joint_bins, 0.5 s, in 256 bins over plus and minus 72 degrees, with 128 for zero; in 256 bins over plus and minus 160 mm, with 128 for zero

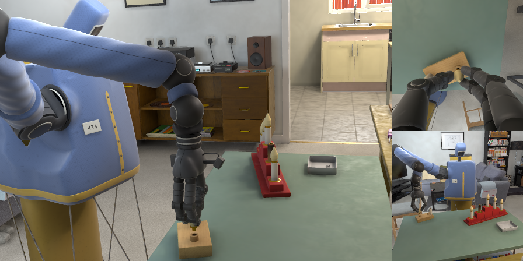R joints 132 39 -131 110 -69 26 -127, 730 -279 99, 0 0 -100, 19 -98 0, 11, tips 0 -18 176, 15 16 178, -15 15 178. Torso joints 464. Camera 1394 -1181 615, -56 79 -26, 82 57 -6

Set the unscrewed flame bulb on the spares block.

127 128 128 128 129 127 128 0 128 128 128 128 128 128 128 128 128 128
